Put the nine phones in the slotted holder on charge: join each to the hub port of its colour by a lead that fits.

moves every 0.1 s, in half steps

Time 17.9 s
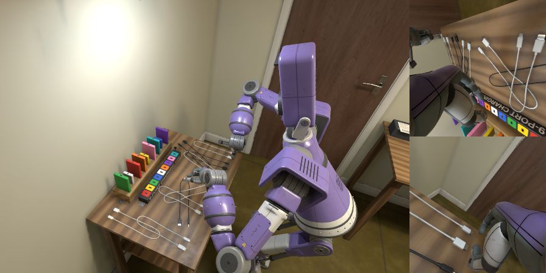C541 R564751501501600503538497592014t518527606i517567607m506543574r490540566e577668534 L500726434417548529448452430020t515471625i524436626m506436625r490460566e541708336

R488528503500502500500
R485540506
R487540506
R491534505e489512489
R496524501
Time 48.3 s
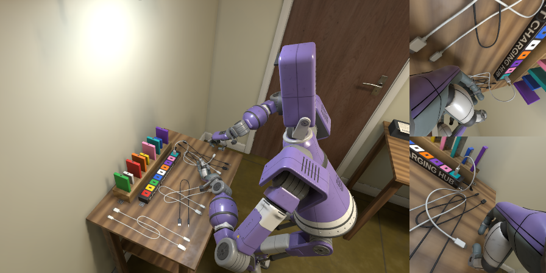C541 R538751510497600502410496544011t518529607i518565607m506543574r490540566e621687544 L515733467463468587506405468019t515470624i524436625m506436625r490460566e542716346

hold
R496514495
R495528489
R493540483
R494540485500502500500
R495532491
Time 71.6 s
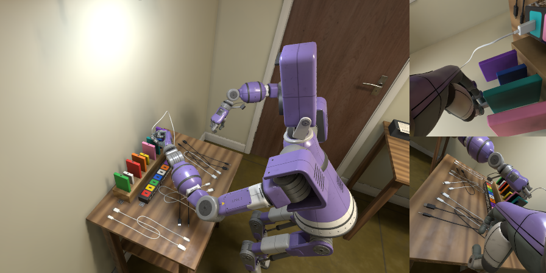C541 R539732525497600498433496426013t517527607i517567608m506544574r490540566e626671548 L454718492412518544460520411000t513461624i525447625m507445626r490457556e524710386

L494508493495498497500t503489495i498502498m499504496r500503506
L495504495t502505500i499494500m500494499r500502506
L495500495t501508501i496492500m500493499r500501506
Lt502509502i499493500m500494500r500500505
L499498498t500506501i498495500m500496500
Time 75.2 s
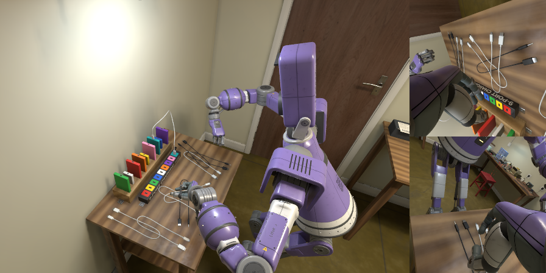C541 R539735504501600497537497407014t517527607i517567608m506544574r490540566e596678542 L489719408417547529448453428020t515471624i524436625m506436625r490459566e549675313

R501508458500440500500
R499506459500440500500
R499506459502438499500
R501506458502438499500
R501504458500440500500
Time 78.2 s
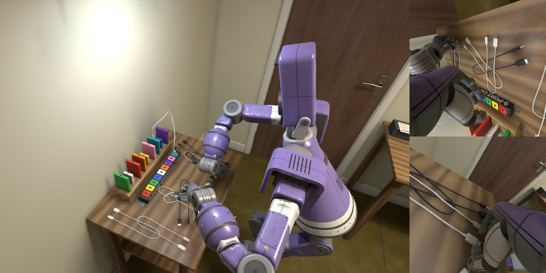C541 R537759465502600503562497578014t517527607i517567608m506544574r490540566e550676497 L489720406417548528448451430020t515471624i524436625m506436625r490459566e549673313

R498518501500500500500
R500516500
R500510500
hold
L500500500
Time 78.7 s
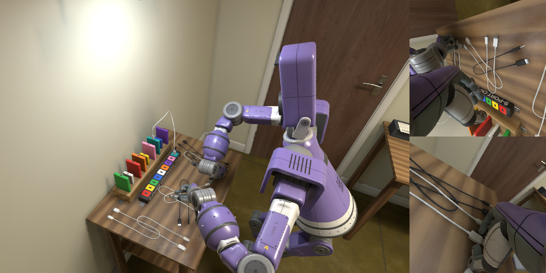C541 R536762465502600503562497578014t517527606i517567608m506544574r490540566e551678497 L489720406417547528448451430020t515471624i524436625m506436625r490459566e549673313

Rt501500500
hold
Rt501503500i500497500
Rt501505500i501495500
hold
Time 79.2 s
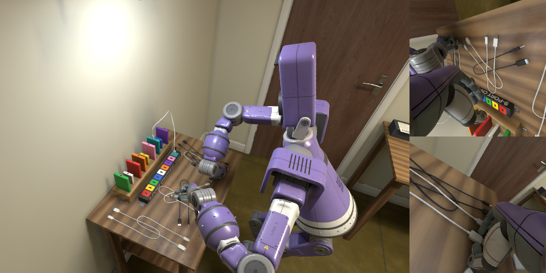C541 R536762465502600503562497578009t518530607i518564608m506544574r490540566e551678496 L489720406417548528448451430020t515471624i524436625m506436625r490459566e549673313

Rt500503500i501495500
Ri500495500
Rt500501500i500498500
R500504500t500500499i500498499
R500506500t500505497i501495497m500500497r500501498
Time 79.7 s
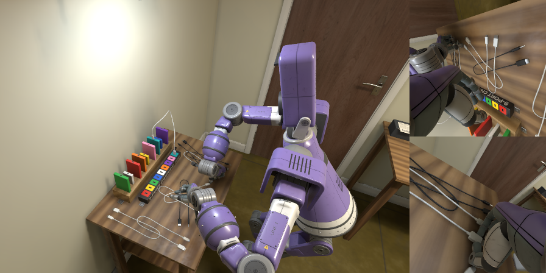C541 R536763465502600503562497578005t518532606i518560607m506544574r490540566e551678496 L489720406417548528448451430020t515471624i524436625m506436625r490459566e549673313

R500508500t501509495i502491495r500500497
Rt501510495i502490495m500500497r500500497
Rt501511495i502488495m500500497r500500497
R501508502m500500497r500500497
Rm500500497
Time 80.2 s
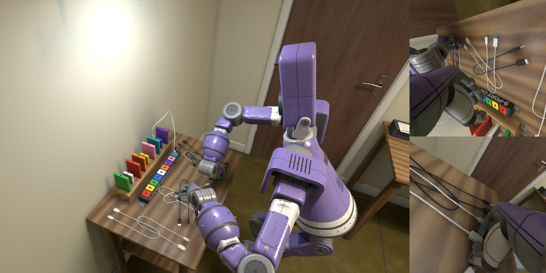C541 R536763465502600503562497578004t518533606i518560607m507544569r490540561e551679496 L489720406417547528448451430020t515471624i524436625m506436625r490459566e549673313

Rm500500497r500501497
hold
Rm500500497r500501497
hold
hold
R501492502t501513494i503486493m500501498r500501499
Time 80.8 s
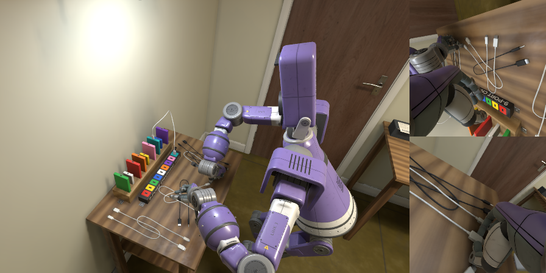C541 R536763465502600503562497578004t518533606i518560607m507544565r490542557e551679496 L489720406417547528448451430020t515471624i524436625m506436625r490459566e549673313

R501476502500502500500t501514493i503485492
R498462501500510500500t502515492i502484491r500501499
R496460501500522500500
R495460504500536500500
R493462506499548498500t502516491
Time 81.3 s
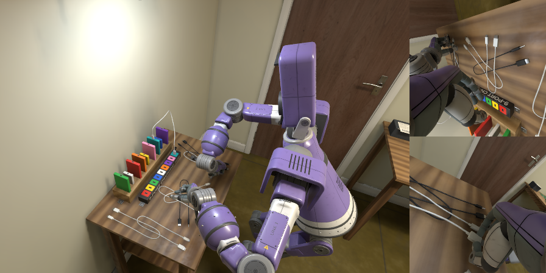C541 R536755465502600502572497569005t518532607i518559608m507545563r490543556e551675500 L489720406417547528448451430020t515471624i524436625m506436625r490459566e549673313

R491462507499558498500
R490460507500562500500e510486526
R490460507500564500500e510482528
R490458507500564500500
R491458507499564498500
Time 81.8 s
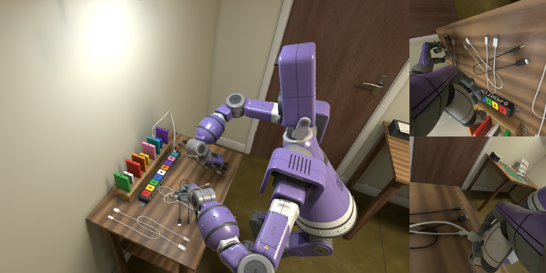C541 R533744467503600501598497521005t519532607i518559608m507545563r490543556e554672507 L489720406417548528448451430020t515471624i524436625m506436625r490459566e549673313

R491460507500562500500
R490460507498564501500e524484541
R490458507497564503500e527480544
R491458507493564506500e535480552
R494460508492562508500e543484557
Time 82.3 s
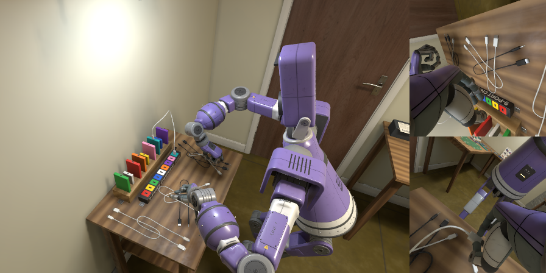C541 R531734468501600497594498466005t519532607i518559608m507545563r490543556e560668518 L489720406417547528448451430020t515471624i524436625m506436625r490459566e549673313

R494458508491560511500e552484560
R494460508489560513500e559484560
R494462508489560513500e562486557
R494460508488560516500e568486556
R495458505488560518500e573486554
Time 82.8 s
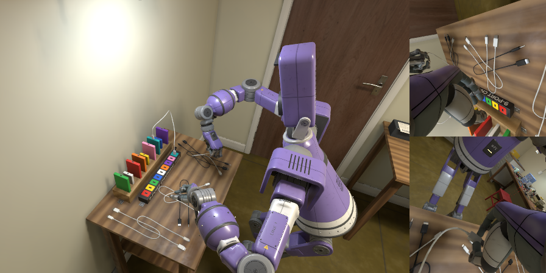C541 R528723470486599492563503422005t519532607i518559608m507545563r490543556e575664532 L489720406417548529448451430020t515471624i524436625m506436625r490459566e549673313

R495458505488562518500e574484548
R495458505488560518500e575484543
R494448508487558520500e575480537
R496428509485552527500e583476535
R497402511485540535500e583470529
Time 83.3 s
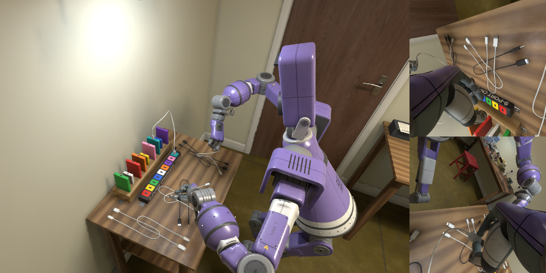C541 R526710472464593494516500401005t519532607i518559608m507545563r490543556e594659543 L489720406417547529448451430020t515471624i524436625m506436625r490459566e549673313

R502388514486524539500e579472521
R502384514489508541500
R502380516493496541500
R502380516495488543500
R503382518497484540500e541490505 Le500502500
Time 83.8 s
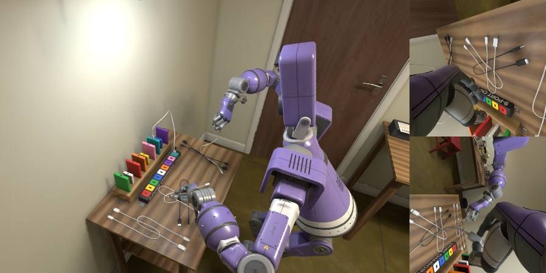C541 R525679475433573489510495401005t519532607i518559608m507545563r490543556e611654547 L489720406417548528448451430020t515471624i524436625m506436625r490459566e549673313

R504382522495482541500e538492504
R506382529494480537500e532496503
R508384537493476535500
R511386545493472533500
R512392551492468529500
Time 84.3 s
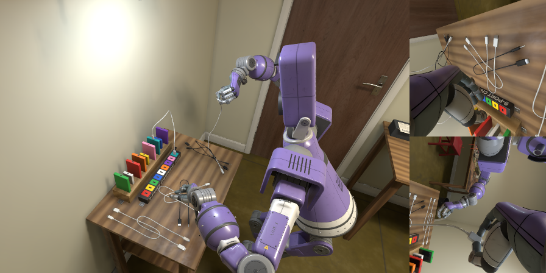C541 R527648483417547471530496405005t519532607i518559608m507545563r490543556e617653548 L489720406417548528448451430020t515471624i524436625m506436625r490459566e549673313

R514390558491464527500
R515396562492460523500t500516491e451502497
R517404568491458521500e427508491 Le500500500
R517416568492460517500e410510484
R514434556495466512500e415498480
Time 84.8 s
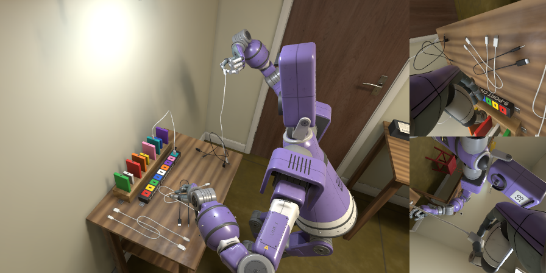C541 R532621498424527441561498421005t518532607i518559608m507545563r490543556e604655546 L489720406417547528448451430020t515471624i524436625m506436625r490459566e549673313

R508456542497476505500e432490480
R504476522499486502500
hold
hold
hold
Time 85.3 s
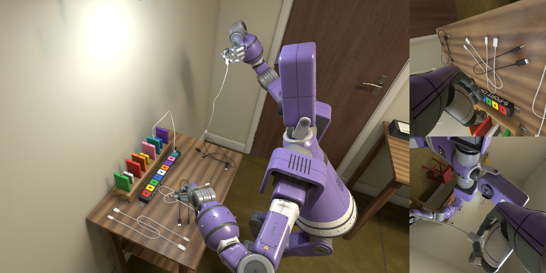C541 R533615503431524432570499429005t518533607i518559608m507545563r490543556e595653543 L489720406417548528448451430020t515471624i524436625m506436625r490459566e549673313

hold
hold
R498500499
hold
hold
